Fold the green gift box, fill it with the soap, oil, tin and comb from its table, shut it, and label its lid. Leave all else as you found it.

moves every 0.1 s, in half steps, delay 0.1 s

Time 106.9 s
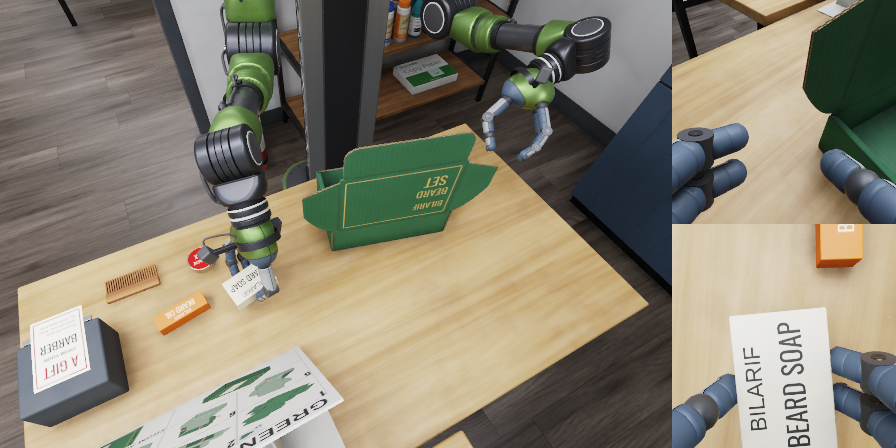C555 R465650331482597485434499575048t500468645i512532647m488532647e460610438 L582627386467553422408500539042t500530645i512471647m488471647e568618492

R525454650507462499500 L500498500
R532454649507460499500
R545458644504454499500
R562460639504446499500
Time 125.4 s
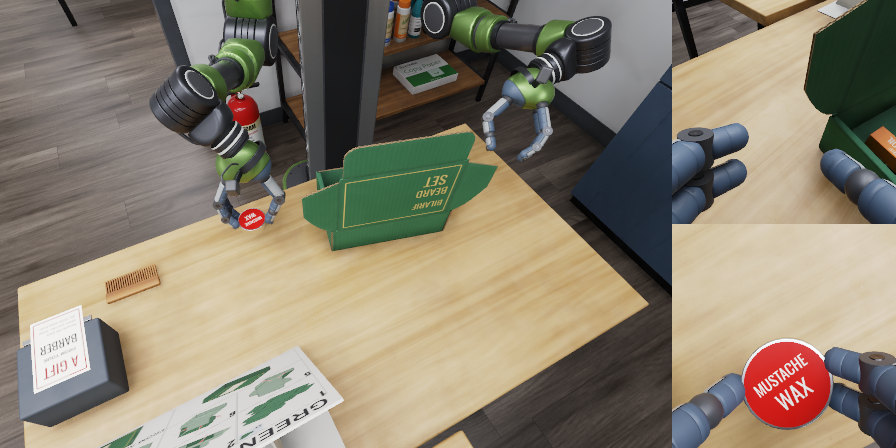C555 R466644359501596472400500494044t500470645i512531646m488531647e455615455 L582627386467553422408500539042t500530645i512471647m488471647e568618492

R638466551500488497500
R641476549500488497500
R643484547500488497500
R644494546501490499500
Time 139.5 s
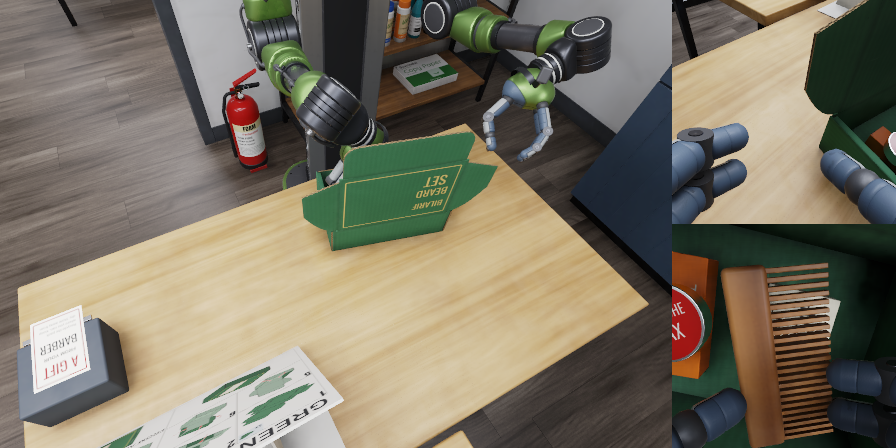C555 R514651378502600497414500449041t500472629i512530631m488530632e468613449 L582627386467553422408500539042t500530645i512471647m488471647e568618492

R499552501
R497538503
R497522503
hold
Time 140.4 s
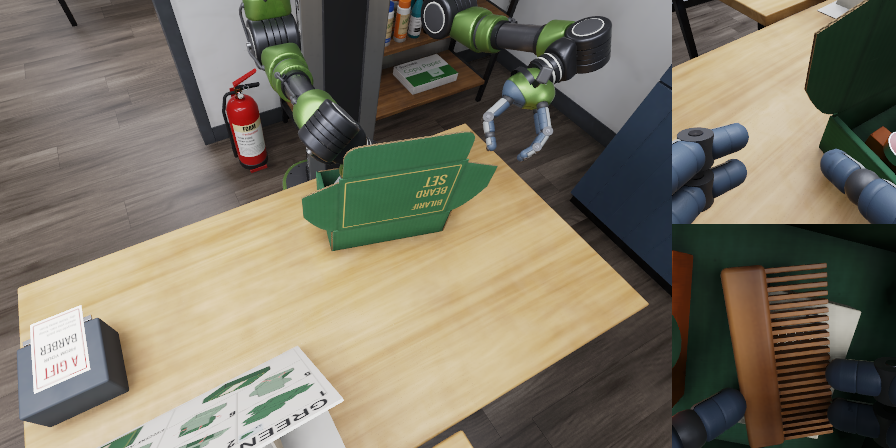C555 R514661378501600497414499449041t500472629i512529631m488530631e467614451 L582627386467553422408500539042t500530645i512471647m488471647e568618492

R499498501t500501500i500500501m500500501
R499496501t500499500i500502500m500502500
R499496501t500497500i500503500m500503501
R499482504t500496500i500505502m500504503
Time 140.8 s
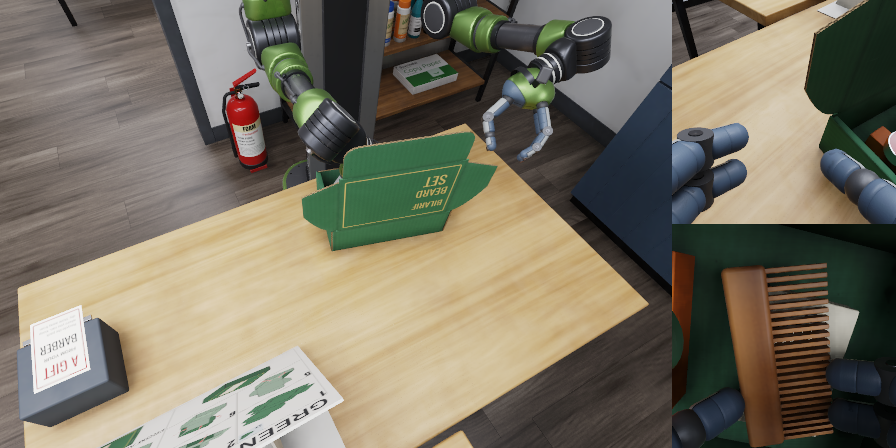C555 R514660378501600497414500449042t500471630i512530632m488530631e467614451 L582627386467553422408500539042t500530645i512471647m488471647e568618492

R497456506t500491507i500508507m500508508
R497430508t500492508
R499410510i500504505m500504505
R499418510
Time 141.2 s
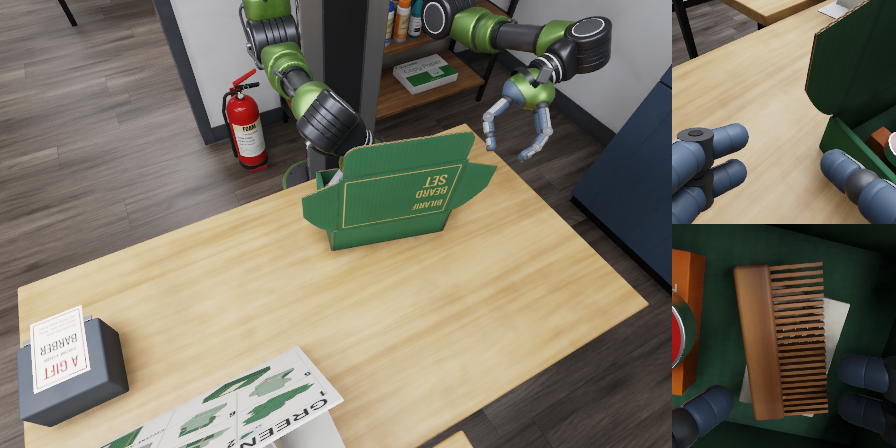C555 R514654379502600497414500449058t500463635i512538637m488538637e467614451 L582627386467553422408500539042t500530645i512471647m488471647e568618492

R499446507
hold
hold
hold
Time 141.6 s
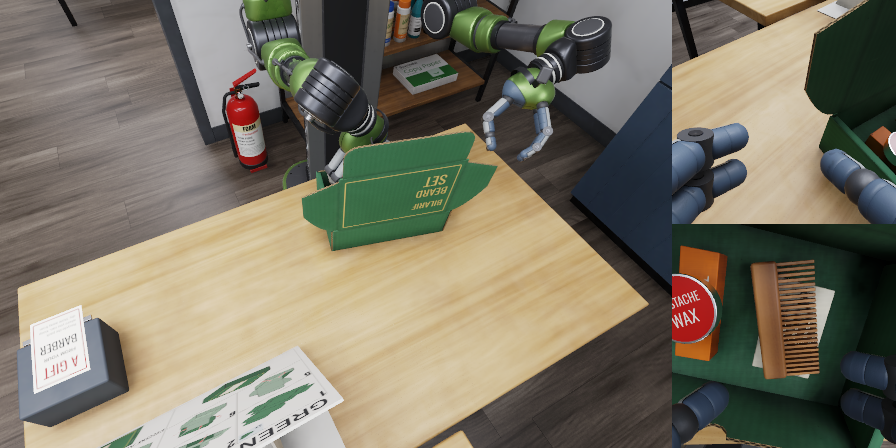C555 R514644380502600497414500449061t500461637i512538639m488538639e468613450 L582627386467553422408500539042t500530645i512471647m488471647e568618492

hold
hold
hold
R496500501
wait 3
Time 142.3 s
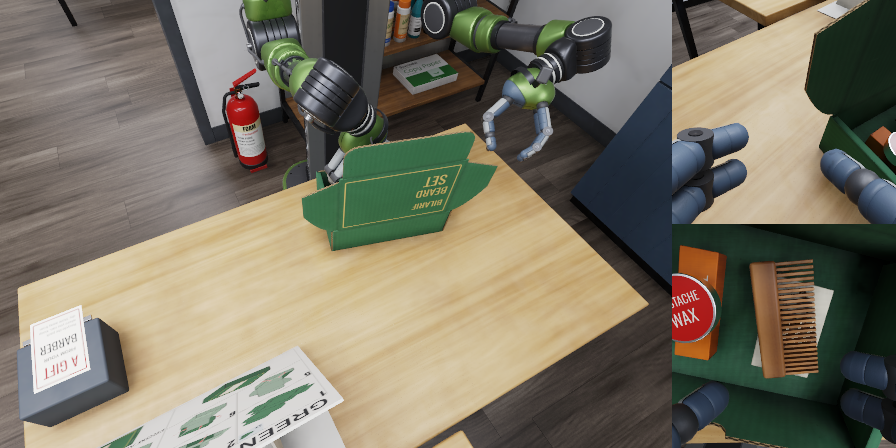C555 R514644380502600497414500449061t500461637i512538639m488538639e468613450 L582627386467553422408500539042t500530645i512471647m488471647e568618492

hold
Rt500495503i500504503m500504503
Rt500483508i500516507m500516507
Rt500473509i500527508m500527508
Rt500472506i500525506m500525506
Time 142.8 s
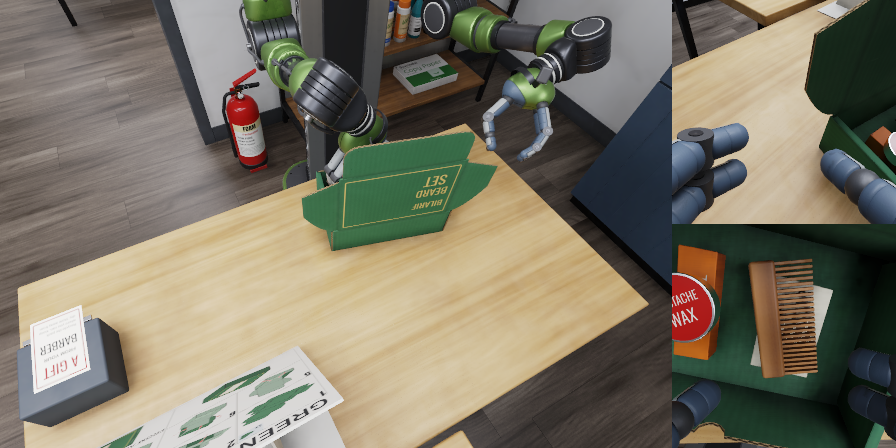C555 R513644380502600497414500449080t500451643i512548644m488548644e468613450 L582627386467553422408500539042t500530645i512471647m488471647e568618492

Rt500482502i500521501m500521501
Rt500489499
hold
Rt500497499i500502500
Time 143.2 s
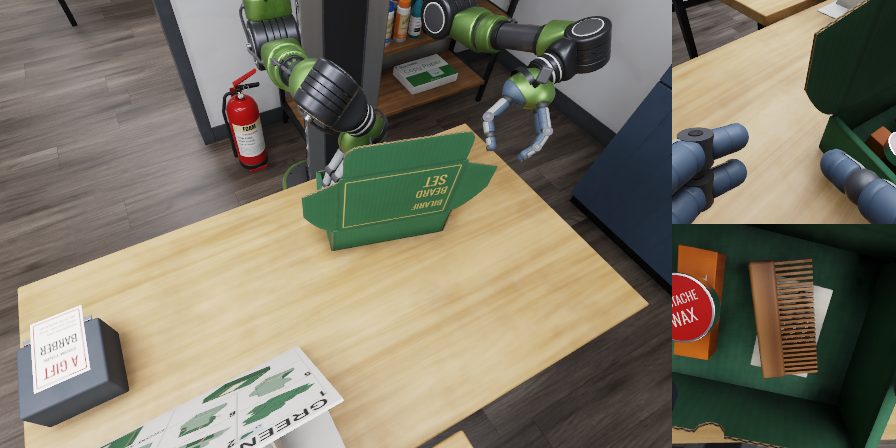C555 R513644380502600497414500449126t500427646i512573646m488573647e468613450 L582627386467553422408500539042t500530645i512471647m488471647e568618492

R494498500497500500500t500503499i500495500m500496500
R472496491486498491500t500511499i500487500m500488500
R442494479472494480500t500512500m500488500
R411492467458492469500t500512500i500489500m500489500
R388490459448490462500t500512500i500488500m500489500
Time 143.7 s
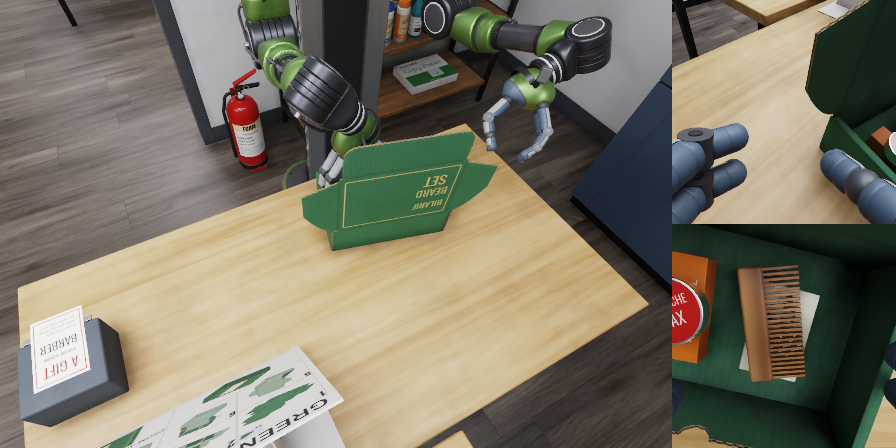C555 R510643378507599490415500448112t500434645i512563647m488564647e465614453 L582627386467553422408500539042t500530645i512471647m488471647e568618492

R379490454442488459500t500512500i500488500m500489500
R376492451438488457500t500512500i500488500m500489500
R377492450438488457500t500512500i500488500m500489500
R380494450439490459500t500512500i500488500m500489500
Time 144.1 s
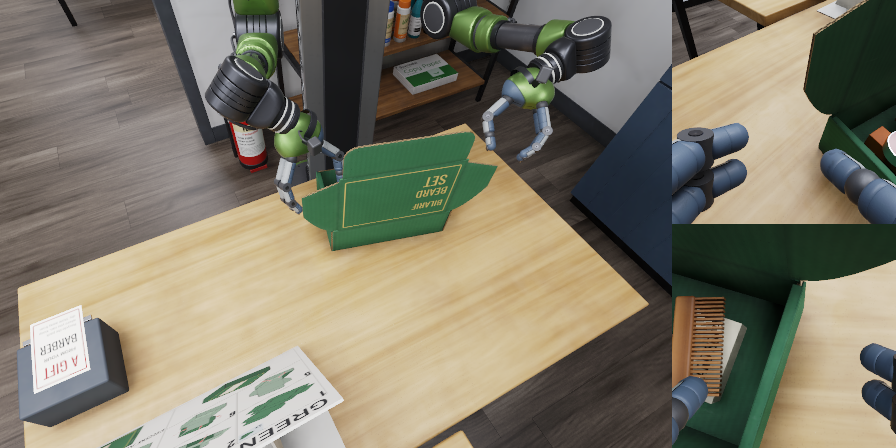C555 R490641369532586461419503441086t500448646i512550647m488552647e458617464 L582627386467553422408500539042t500530645i512471647m488471647e568618492

R393492454444490463500t500512500i500488500m500489500
R410494463452492469500t500512500i500488500m500488500
R441494477469496480500t500512500i500488500m500488500
Rt500512500i500488500m500488500
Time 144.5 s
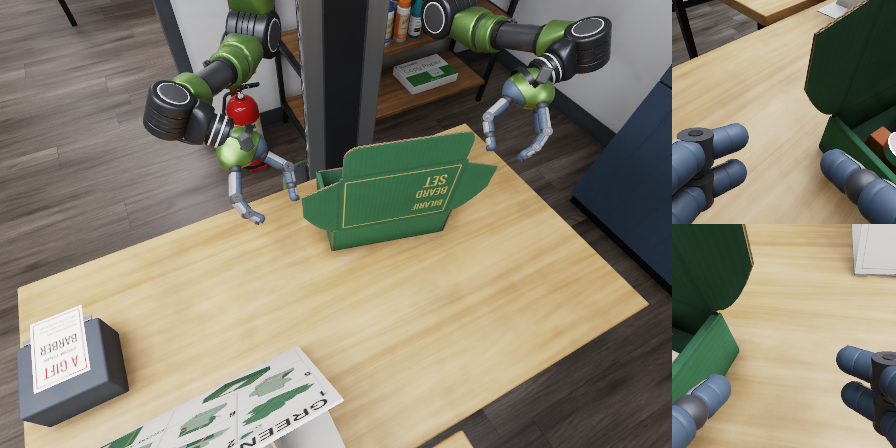C555 R472640360552559439424501436059t500462646i512537647m488539647e454617465 L582627386467553422408500539042t500530645i512471647m488471647e568618492

R493498499496500499500t500505500i500495500m500488500
Rt500506500i500495500m500494500
Rt500501500i500499500m500499500
Rt500506499i500496499m500498499
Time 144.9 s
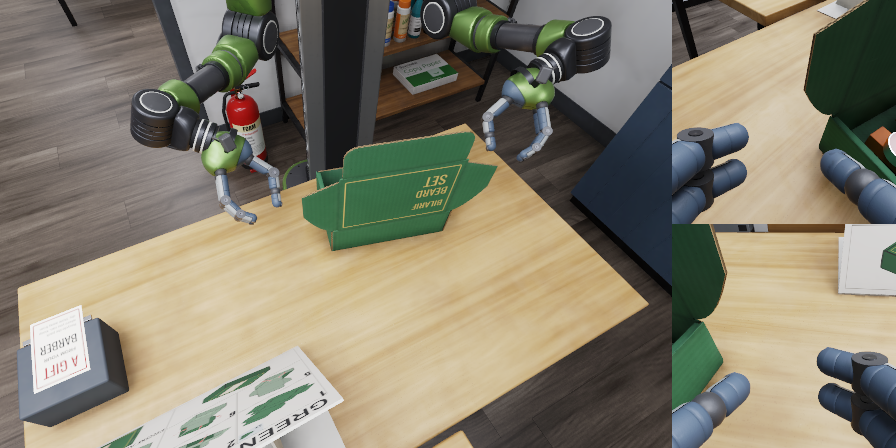C555 R468639359555553435424500435038t500472646i512527647m488526647e453617464 L582627386467553422408500539042t500530645i512471647m488471647e568618492

Rt500502500i500498500m500498500
Rt500505499i500497499m500495499
R501500501t500499500i500499500m500499500
Rt500499500
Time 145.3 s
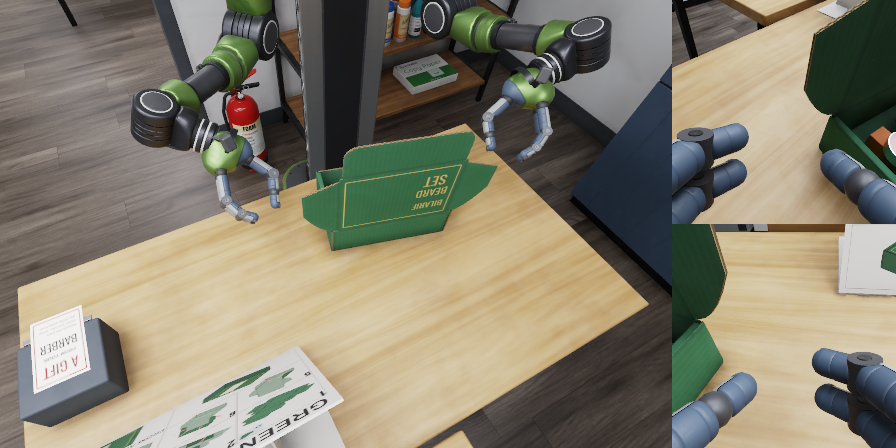C555 R468640359555553435424500435032t500476645i512524646m488524647e453617464 L582627386467553422408500539042t500530645i512471647m488471647e568618492

hold
R501498501
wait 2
R500494503 L500494503
R500480503e499482499 L500480503e501482499
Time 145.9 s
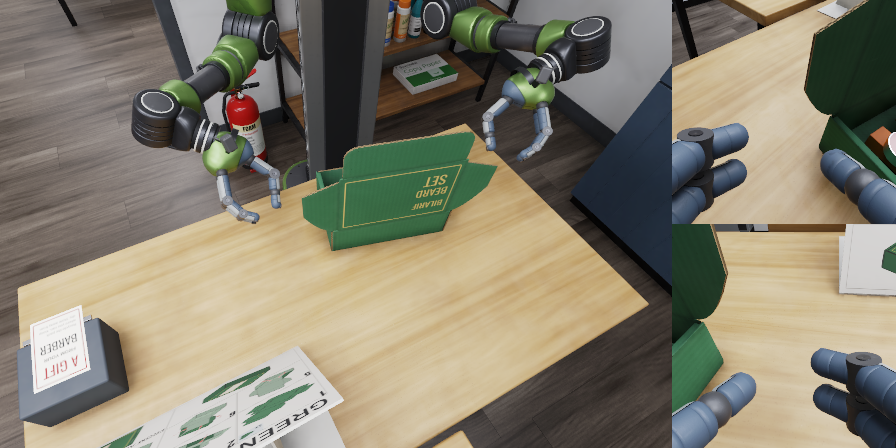C555 R468640359555553435424500435032t500475645i512524646m488524646e454617464 L582627386467553422408500539042t500530645i512471647m488471647e568618492

R500462503e499464499 L500462503e501464499
R500448503e500450497 L500448503e501450499
R500444503e500448497 L500444503e501448499
R500448503e500448497 L500450503e501448499
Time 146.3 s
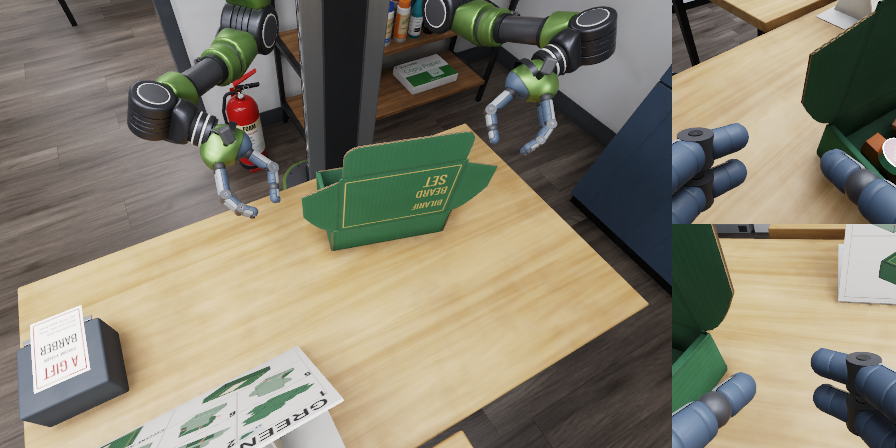C555 R468634359555553435424500435032t500475645i512524646m488524646e454612464 L582622386467553422408500539042t500530645i512471647m488471647e568613492

R499464501e499458499 L500464500e501458499
hold
hold
L500498503
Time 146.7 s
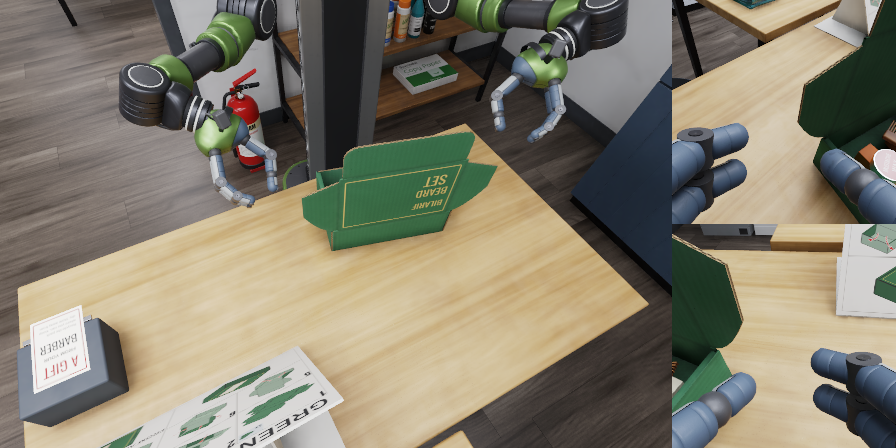C555 R468628359555553435424500435032t500475645i512524646m488524646e454605464 L582615386467553422408500539042t500530645i512471647m488471647e568606492

R501496501
hold
hold
R500498503
B496493508
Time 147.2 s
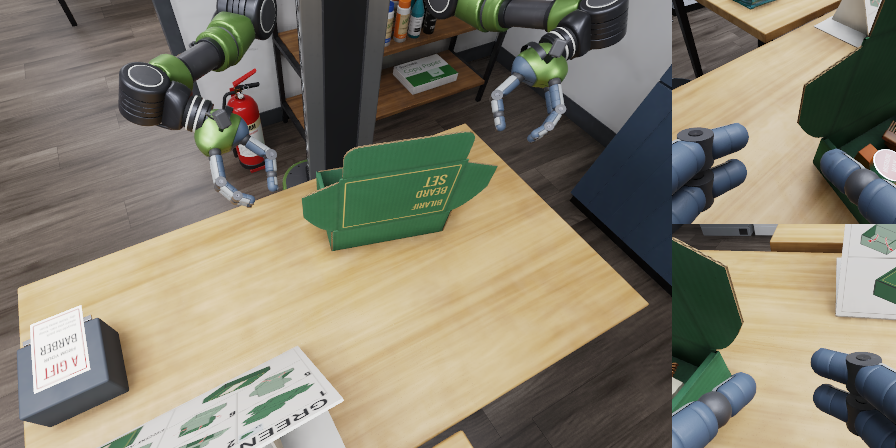C555 R468627359555553435424500435032t500475645i512524646m488524646e454605464 L582615386467553422408500539042t500530645i512471647m488471647e568606492

B488480522
B481467534
B479462539
B481464536
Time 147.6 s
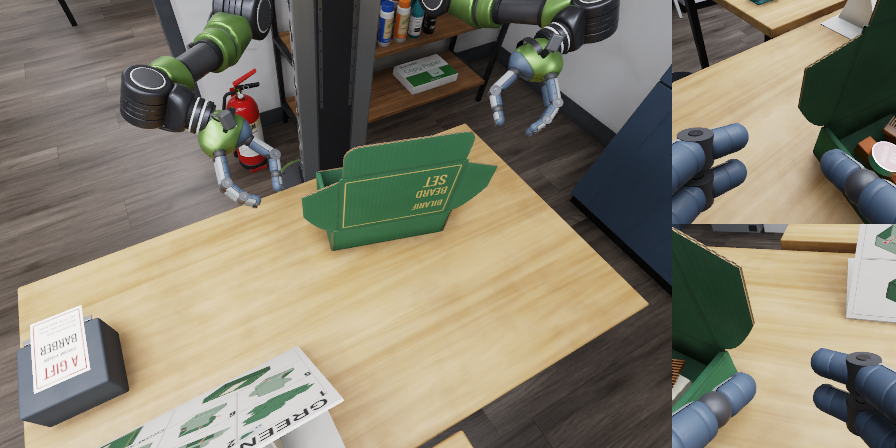C555 R470627359558554439428499431032t500475645i512524646m488524646e448605464 L582616393471553420406499534042t500530645i512471647m488471647e560606499

B486475526
hold
hold
hold
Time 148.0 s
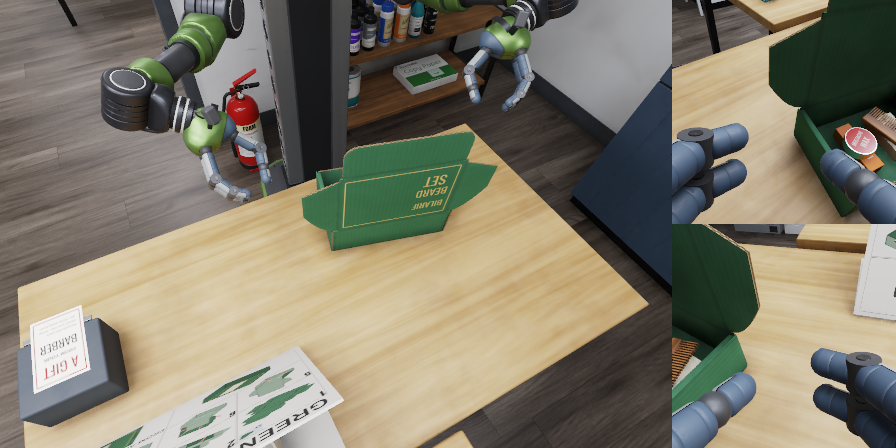C555 R466627362564552443434500425032t500475645i512524646m488524646e439605464 L574614405478553418403501526042t500530645i512471647m488471647e549606507

hold
hold
hold
hold
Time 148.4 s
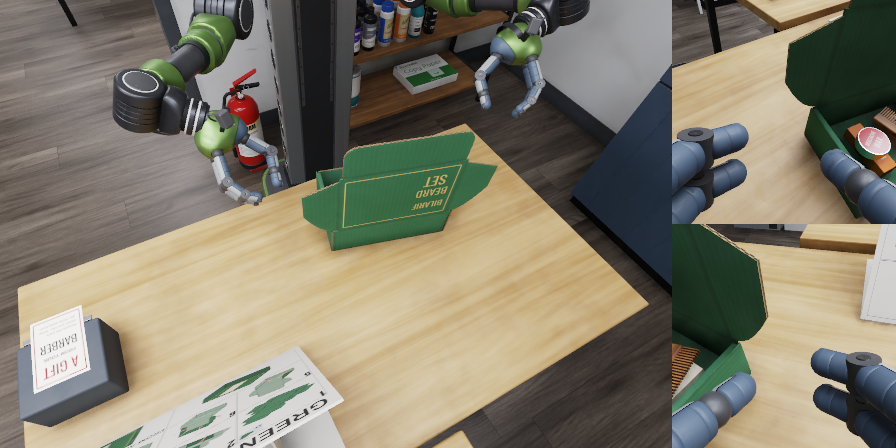C555 R470627360563553444433500425032t500475645i512524646m488524646e440605463 L579616403478553418404500526042t500530645i512471647m488471647e550606506

hold
hold
hold
hold
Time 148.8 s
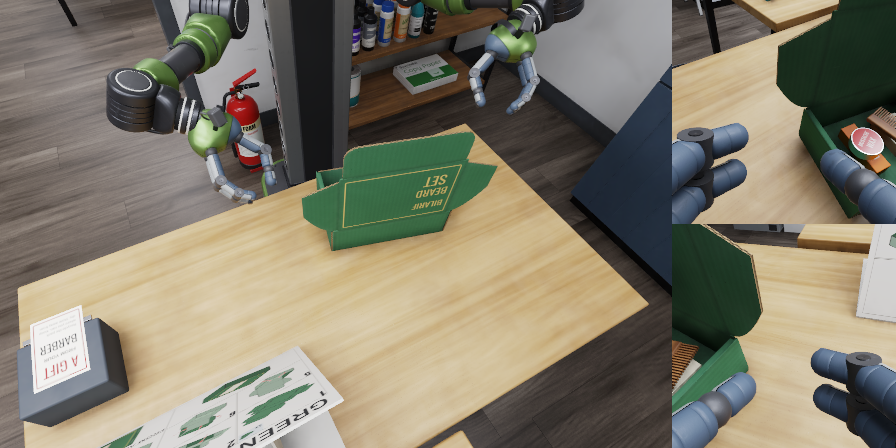C555 R468627361563553443433500425032t500475645i512524646m488524646e439605463 L577615404478553418403500526042t500530645i512471647m488471647e549606506

hold
R500498500500498500500 L497498497500502500500i500501500m500501500
R521494482501492501500 L494506469501508499500t500495500i500505500m500505500
R545490461503484503500 L495516432501518499500
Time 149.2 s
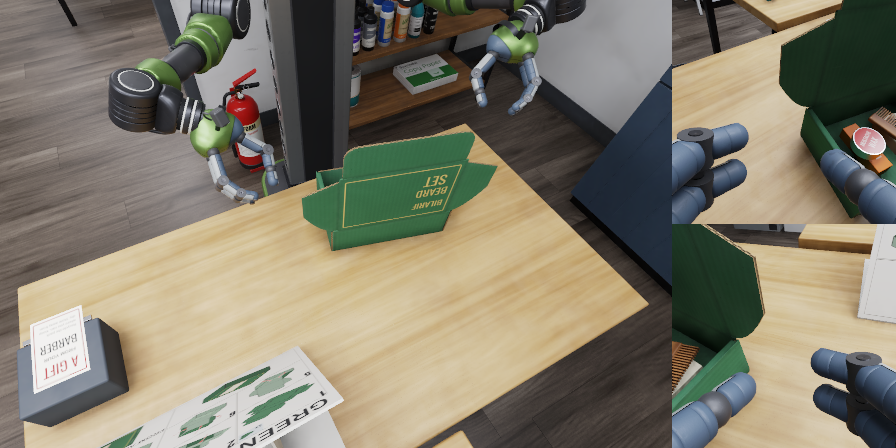C555 R469627361563553444434500425032t500475645i512524646m488524646e440605463 L577615404478553418404500526042t500530645i512471647m488471647e550606506

R571486444504476504500 L493528397504526499500t500499500i500501500m500501500
R585484441504474504500 L492534376504532499500t500493499i500506499m500506499
R582486461503480503500 L488534368504534499500t500499500i500501500m500501500
R572490488 L481530375504532499500t500494499i500505499m500505499
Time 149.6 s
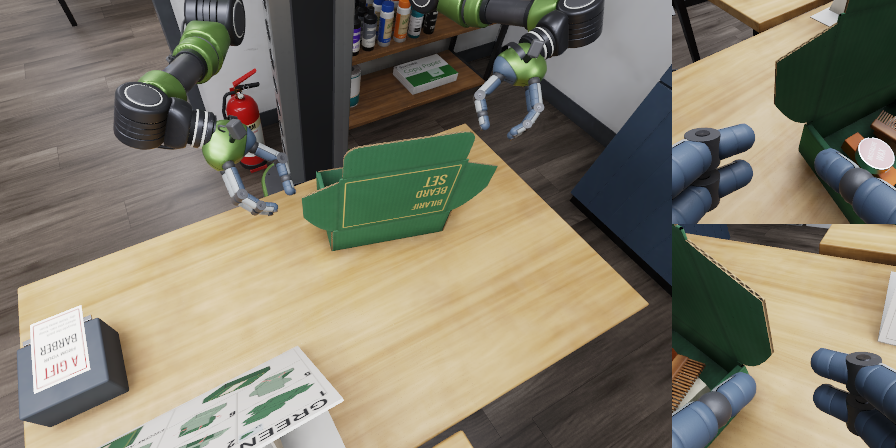C555 R479626353568555453443500418032t500475645i512524646m488524646e440602450 L576620388467554423408500539034t500526645i512475647m488475646e560604492

R562494509 L462518408503524497500t500502500i500499500m500499500
R555496519 L446508443503514497500
R537496514 L438502472t500503501
L441500483500502500500
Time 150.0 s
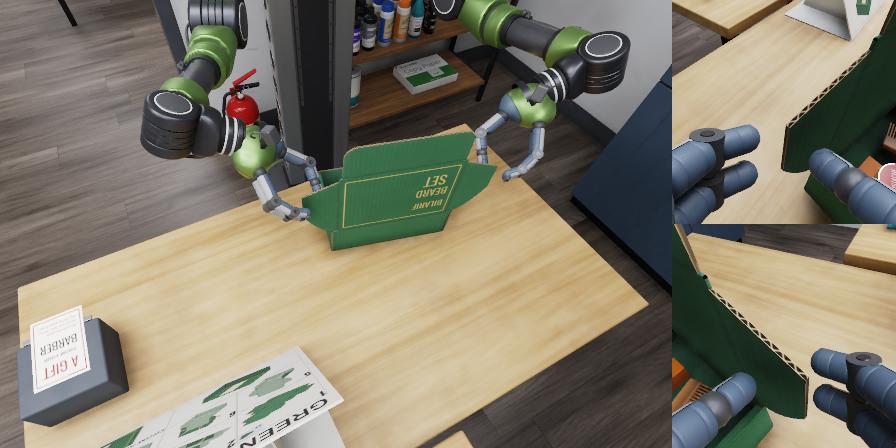C555 R491625351570556456447500415032t500475645i512524646m488524646e442601448 L571624370456556430416500553030t500524645i512477646m488477646e567598475

L458500491
R500500500500498500500
hold
hold
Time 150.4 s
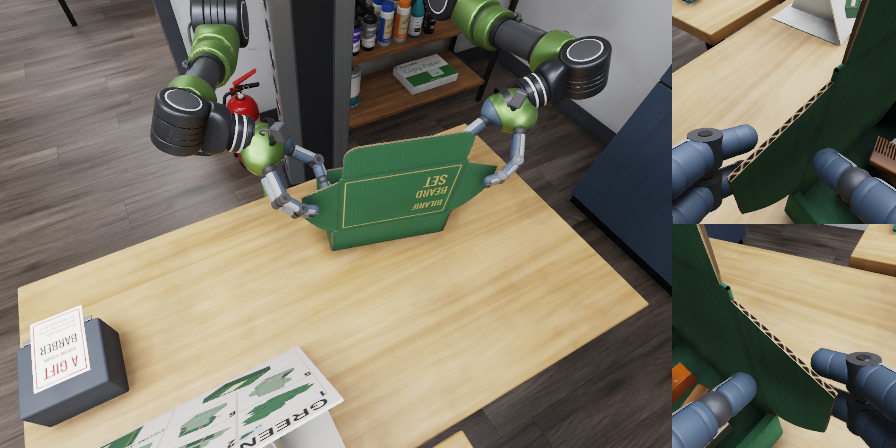C555 R493625352570556456447500415032t500475645i512524646m488524646e443601448 L562624367455556431416500554032t500526646i512477646m488476646e564598474

hold
hold
hold
hold
R499498501
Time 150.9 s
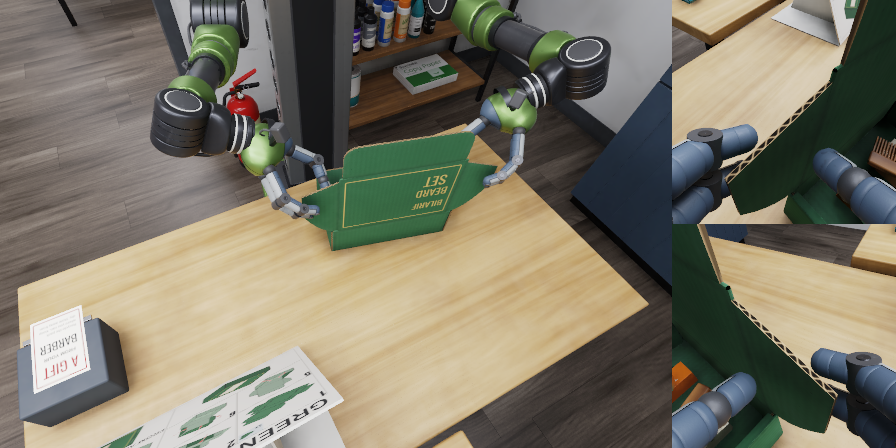C555 R493625352570556457447500415032t500475645i512524646m488524646e443601448 L562624368455556431416500554032t500526646i512476646m488476646e564598474

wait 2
Rt500505500i500496500m500495500 Lt500495500i500504501m500504501
hold
R500498503i500496500 Lt500495500i500505500m500504500
Rt500505500i500496500m500495500 Lt500495500i500506500m500506500
Rt500504500i500496500m500495500 Lt500495500i500506500m500506500
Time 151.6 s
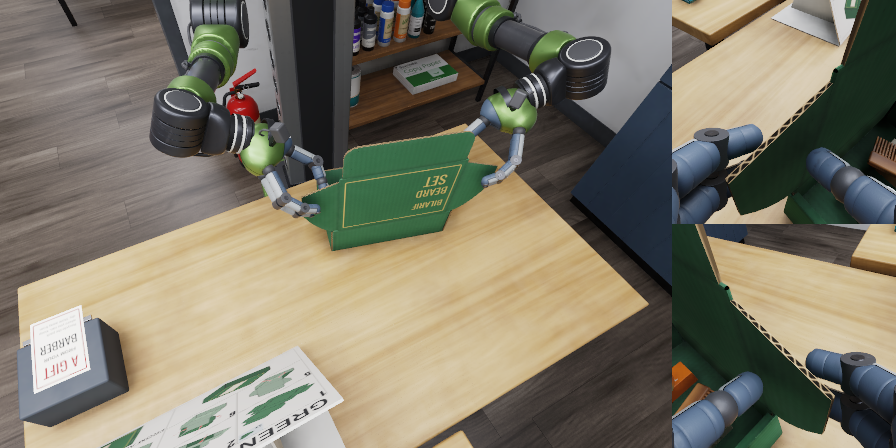C555 R493624352570556457447500415024t500479645i512520646m488520647e443601448 L562624368455556431416500554024t500521646i512480647m488480647e564598474

Rt500504500i500496500m500495500 Lt500495500i500506500
Rt500505500i500496500m500495500 Lt500495500i500506500m500506500
Ri500496500m500495500 Lt500495500i500506500m500506500
Rt500505500i500496500m500498500 Lt500499500i500506500m500501500
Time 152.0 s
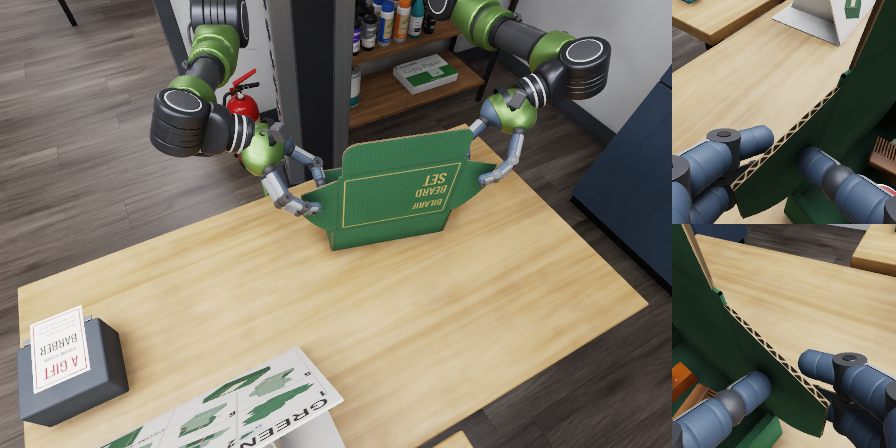C555 R493624352570556457447500415015t500484645i512516646m488516647e443601448 L562624367455556431416500554013t500516646i512486647m488485647e564598474

Rt500499500i500496500m500500499 Li500506499m500500499
Rt500499500i500496500m500500499 Li500506500
Ri500496501 Lt500487495i500508496m500512496
Ri500496500 Lt500476488i500515492m500521492
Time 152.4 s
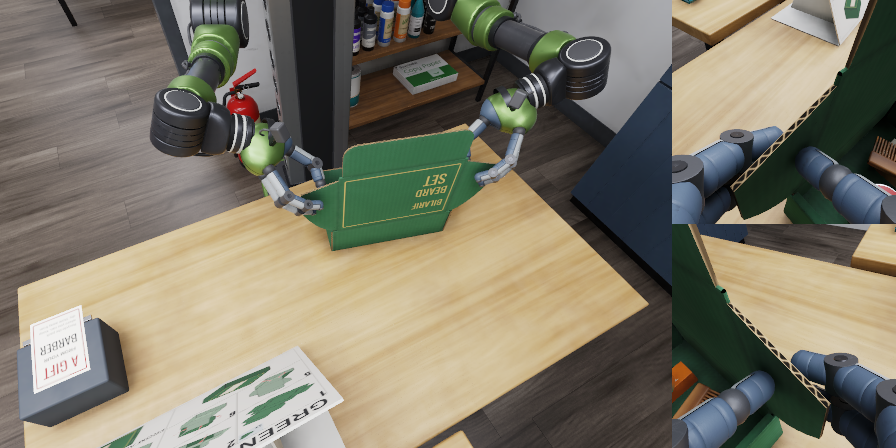C555 R493624352570556457447500415012t500485646i512512646m488516647e443601448 L562624368455556431416500554009t500515646i512493647m488485647e564598474

Ri500495500 Lt500468481i500521487m500528487
Ri500494500
Rt500511495i500492496m500491497 Lt500474484
Rt500523489i500485492m500482493
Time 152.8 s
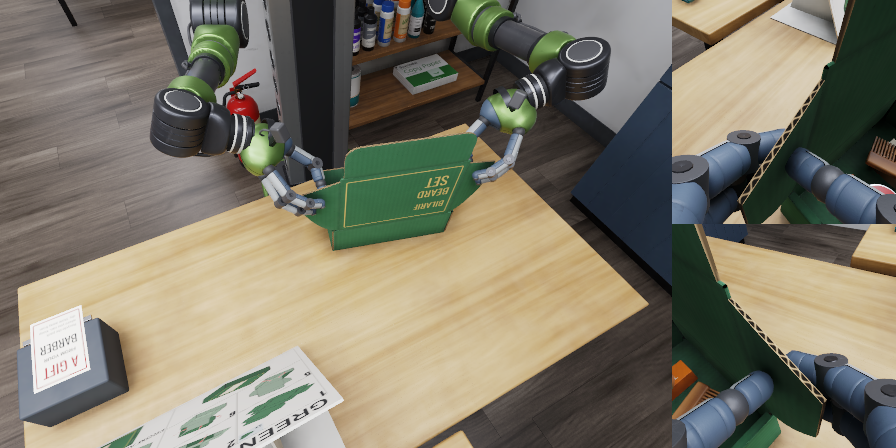C555 R493624352570556457447500415009t500485646i512507647m488516647e443601448 L562624368455556431416500555000t500509643i512497645m488490646e564598474

Rt500530482i500480487m500476488
Rt500523487i500483490m500480491 Li500520488
Rt500524485i500481488m500480490
Rt500523486
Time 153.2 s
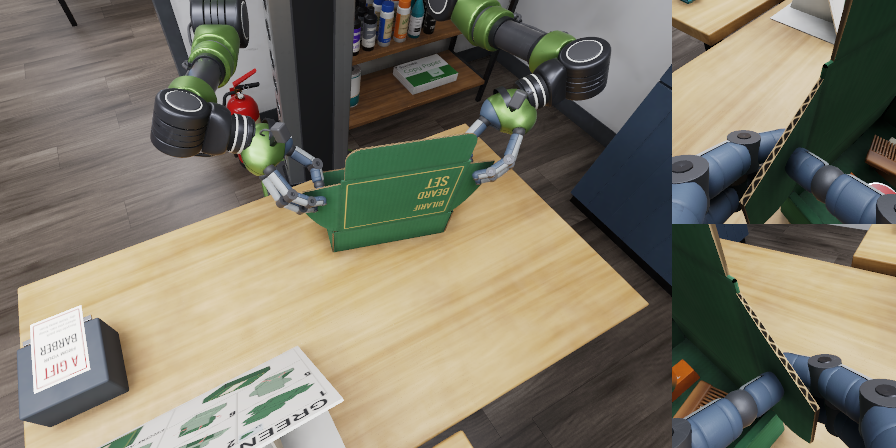C555 R494625352571556457448500415000t500491643i512504645m488511645e443601448 L562624367455556431416500555000t500509643i512497645m488491646e564598474

Rt500524486i500480488m500480490
R497498511499512499500 L497498511500488500500
R498500527499532499500 L489500525499470501500
R500500542499548499500 L480500537497452500500
R503500551499558499500 L476500544497442500500
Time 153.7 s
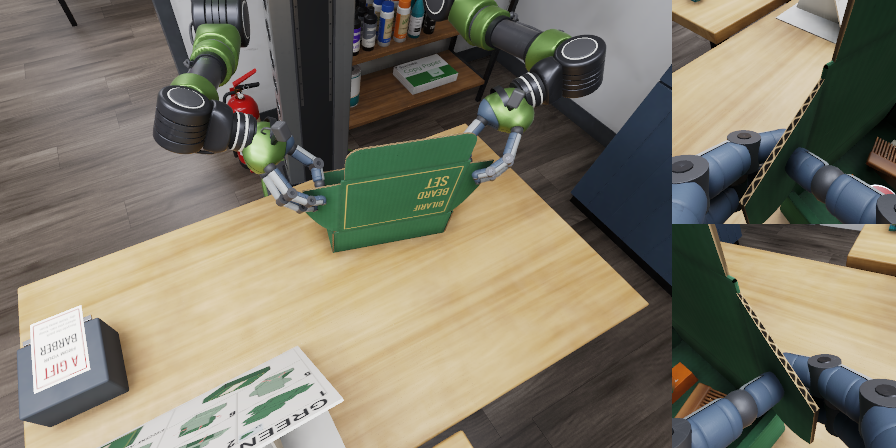C555 R494625353568556452442500418000t500492643i512503645m488511645e443602452 L562625368459556428413500549000t500509643i512497644m488491646e562600478

R510500550499560499500 L469500542497440500500
R520502545497560497500 L462502535497440503500
R530506547496554496500 L453506530494446503500t500476486
R538512552493542496500 L443512531493458501500
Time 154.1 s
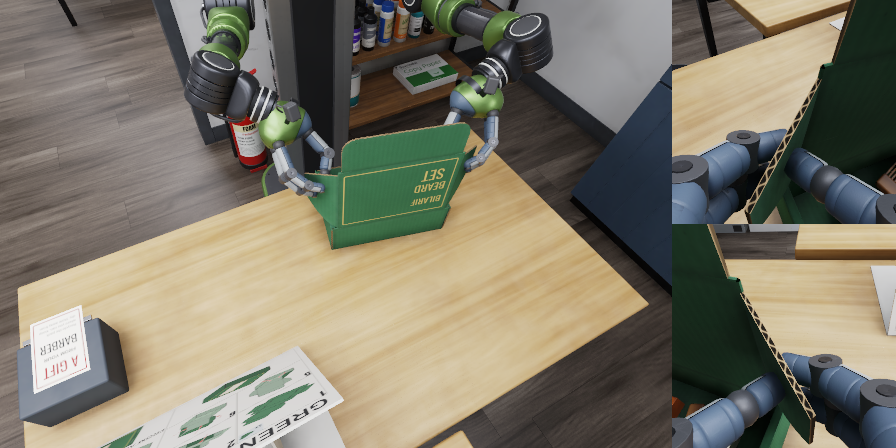C555 R494625361548555432418500443000t500493642i512504645m488510645e443606474 L558625375487555418401501517000t500508643i512496644m488491646e552605497

R532522558492526494500t500522487i500477487 L445524538490474501500i500522487m500520490
R517536559489510494500m500484493 L456538549487490501500
R501548558487498493500 L470552555484502501500i500525486m500516492
R494560554486492494500t500523486i500474487m500488494 L477564554486510500500t500475485i500522490m500519490
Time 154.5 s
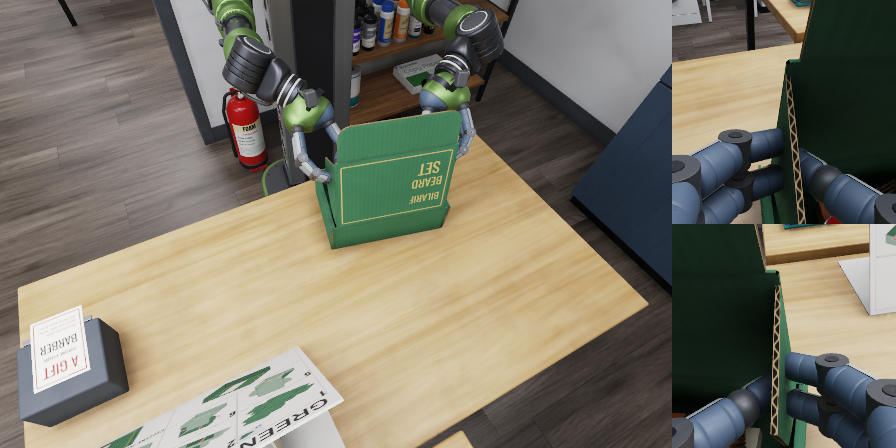C555 R499627369534550420408500460000t500492643i512507645m488506643e438605489 L551627380503550413400500496000t500508643i512493644m488494645e547605513

R493568547486488494500 L481572547486512500500
R493572538486488494500 L487576538486514500500
R496560530490488496500i500473485 L491566528490512501500
R500536517494492497500
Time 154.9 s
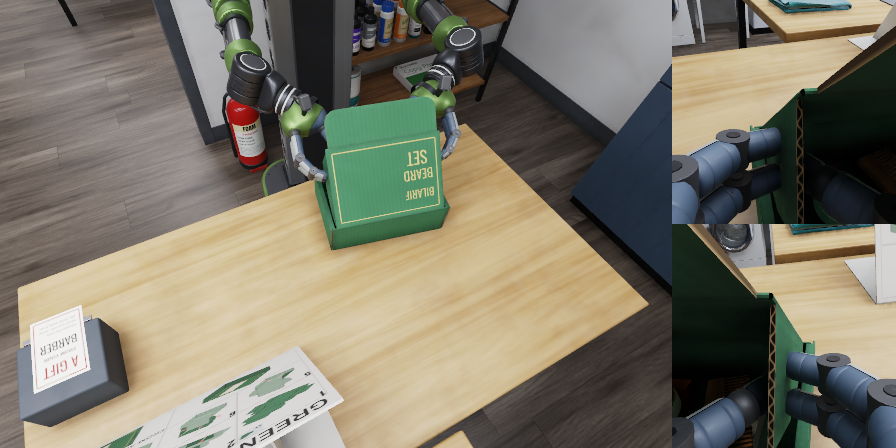C555 R496637377539541418410500457000t500493643i512508645m488506644e436603498 L549637389499541409400500501000t500507643i512492645m488493645e544604522

L496520507
hold
R506502503 L494508503503502500500
hold
